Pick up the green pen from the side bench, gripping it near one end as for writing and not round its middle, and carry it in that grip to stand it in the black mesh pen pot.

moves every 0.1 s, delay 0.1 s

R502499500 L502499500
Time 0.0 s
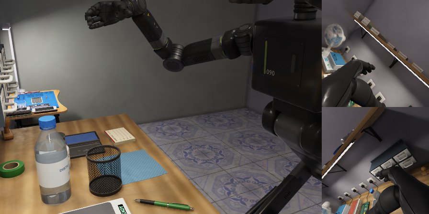C519 R463509483522517404403504478096t515488623i521606624m504606625r487607622l472604602e518557571 L524492386401517499501510600096t515512623i521394624m504394625r487393622l472396602e609518351

Rm500498500
Ri498500500m500481499r500489501l500498501
R501498500i496500500m500456485r500458494l502476507
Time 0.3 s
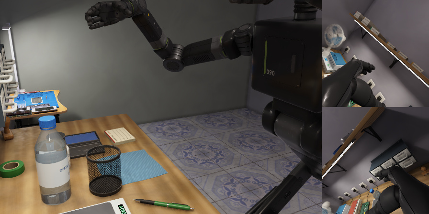C519 R463509483522517404403504478096t515488623i521606624m504605625r487606622l472604602e518557571 L524492386401517499501510600096t515512623i521394624m504394625r487393622l472396602e609518351

Ri495500500m502444462r502436467l506446496
Rm502458456r503448447l507438468
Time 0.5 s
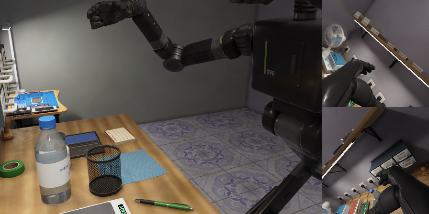C519 R463509483522517404403504478086t515488623i518605624m504573618r487578620l473590608e518557571 L524492386401517499501510600096t515512623i521394624m504394625r487393622l472396602e609518351

Ri498500500m502482468r502476456l504462454
Rl502488462
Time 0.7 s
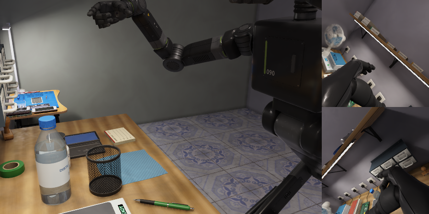C519 R463509483522517404403504478072t515488623i516604624m506545585r490540581l478541587e518557571 L524492386401517499501510600096t515512623i521394624m504394625r487393622l472396602e609518351

Rm500499494l500500484
Ri500499500m500500496r500501495l501500494
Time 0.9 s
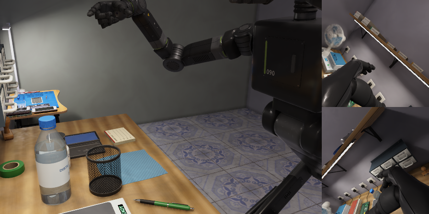C519 R463509483522517404403504478072t515488623i516605624m506544578r490540571l478539563e518557571 L524492386401517499501510600096t515512623i521394624m504394625r487393622l472396602e609518351

R505502495501499502500t500506501i499494501
R509506486504497505500t500511501i499489501m500500498
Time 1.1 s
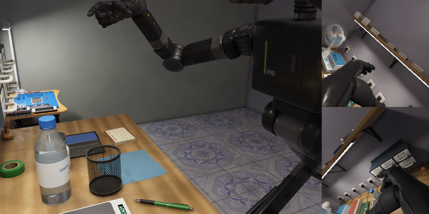C519 R463509483522517404403504478071t515488623i516604624m506544576r490540568l479539560e518557571 L524492386401517499501510600096t515512623i521394624m504394625r487393622l472396602e609518351

R515512474507494508500t500512501i500485498
R520516464509492511500t500511499i500486493
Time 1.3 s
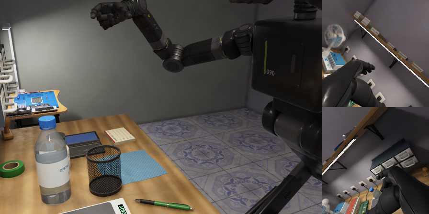C519 R465511479524522405403501475059t515496624i515596625m506544575r490540566l479539559e518557570 L524491386401517499501510600096t515512623i521394624m504394625r487393622l472396602e609518351

R523521457511491513500t500511494i500487486
R523522456512490514500t500513486i501489485
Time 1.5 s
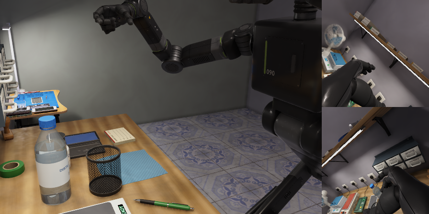C519 R469515471528530409405495469047t515503624i515585620m506544574r490540566l479539559e516558567 L524492386401517499501510600096t515512623i521394624m504394625r487393622l472396602e609518351

R522523456512490513500t500511484i501490490
R522524456511490513500t501509488i502490496
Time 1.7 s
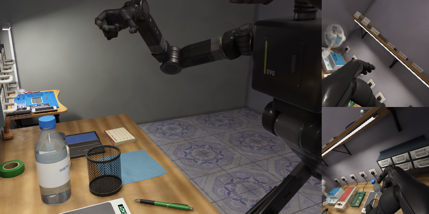C519 R473521462531541414408489462034t516512615i516578610m506544574r490540566l479539559e514558562 L524492386401517499501510600096t515512623i521394624m504394625r487393622l472396602e609518351

R521526457511491514500t501510494
R520526458511491514500t501510498i501495500
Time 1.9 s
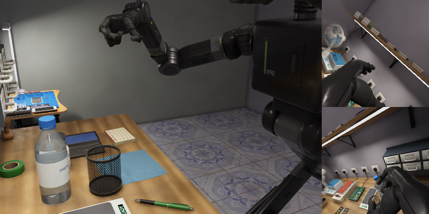C519 R478527453533551420413484454026t516517608i517572608m506544574r490540566l479539559e512558557 L524492386401517499501510600096t515512623i521394624m504394625r487393622l472396602e609518351

R518527458512491513500t500504499i500496500
R517528458512490513500
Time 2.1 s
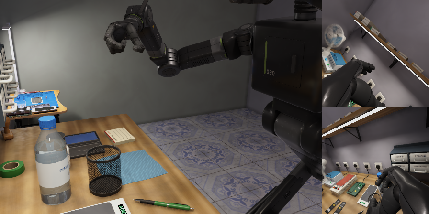C519 R481533444532561427418480447018t517523607i517569608m506544574r490540566l479539559e510558551 L524492386401517499501510600096t515512623i521394624m504394625r487393622l472396602e609518351

R516529460511490514500t500499500
R515530461511491514500t501503500
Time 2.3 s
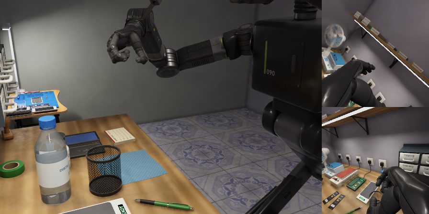C519 R484539436531570435424478439018t516523606i517567608m506544574r490540566l479539559e508558544 L524492385401517499501510600096t515512623i521394624m504394625r487393622l472396602e609518351

R515531462511491513500
R514531463511491513500t500500499i500498499e499500464
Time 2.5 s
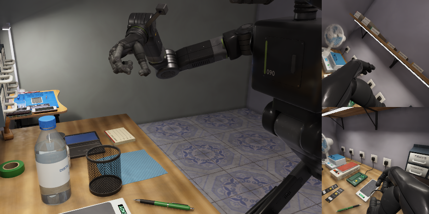C519 R487546428528578444431476432016t517524606i517567608m506544574r490540566l479539559e508557538 L524492385401517499501510600096t515512623i521394624m504394625r487393622l472396602e609518351

R512533464511491514500t500503499i501496498m500500498r500500498l500501499
R511534465512490514500t500501500i500500499m501500500r500499500l500500501
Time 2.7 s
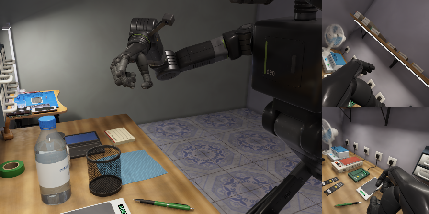C519 R489553420525584452438476426015t517525606i517566608m506543574r490540566l479539559e507557531 L524492385401517499501510600096t515512623i521394624m504394625r487393622l472396602e609518351

R509533468512490514500i500501501m500500501l500500501
R508534470511491514500r500500501
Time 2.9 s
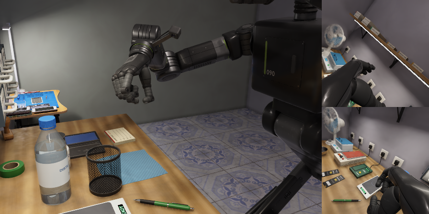C519 R491561413519590462446477419013t517527606i518565607m506543573r490540566l479539559e507557524 L524492385401517499501510600096t515512623i521394624m504394625r487393622l472396602e609518351

R507535472511491513500
R506536473511491513500e504487472
